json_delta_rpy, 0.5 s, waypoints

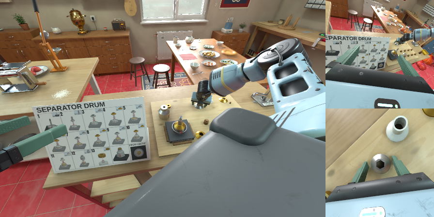R 463 -624 27, 25 -37 -89, -83 -56 0, 68. L 415 55 376, 49 -79 -38, -82 -57 12, 110. Base. Head -38 44. Camera 127 -51 584, 57 -44 -69, -62 -79 0

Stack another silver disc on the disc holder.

{"right": {"position": {"x": 0.0, "y": 0.1, "z": 0.2}, "grip": 0.44}, "base": {"forward": 0.1, "left": 0.0, "turn_left": 0.0}}
